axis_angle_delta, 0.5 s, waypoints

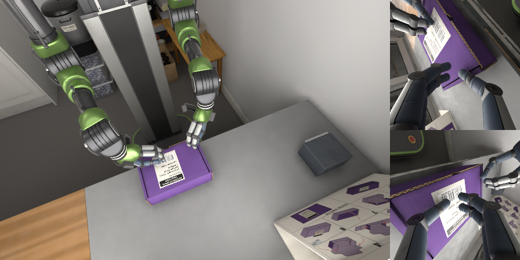R 415 -47 105, 8 69 -72, 8 71 70, 15, tips 0 -18 147, 12 14 147, -12 14 146. L 409 96 103, 45 -55 -70, -44 55 -71, 14, tips 0 15 145, 12 -16 147, -12 -16 146. Base. Camera 780 5 753, -54 15 -83, 38 92 -8

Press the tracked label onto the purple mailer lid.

right position: 8.3 1.4 -0.3; rotation: -0.68 0.71 -0.16 0.3; gripper: 2.4; thumb: 0.0 -0.9 0.2; index: 0.0 0.1 0.0; middle: 0.0 0.0 0.0
left position: 0.0 0.0 -0.5; rotation: -0.69 0.71 0.14 0.2; gripper: 2.9; thumb: 0.0 1.5 0.3; index: 0.0 -0.1 0.0; middle: 0.0 0.0 0.0
base: 0.0 0.0 0.0
